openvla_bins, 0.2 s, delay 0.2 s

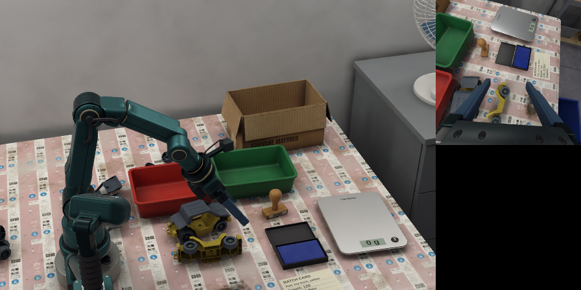R 39 145 1640, 51 59 62, 39 48 -79, 79. Camera 1167, -1 -84 -55

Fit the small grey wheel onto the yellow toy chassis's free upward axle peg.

128 128 128 128 128 128 253
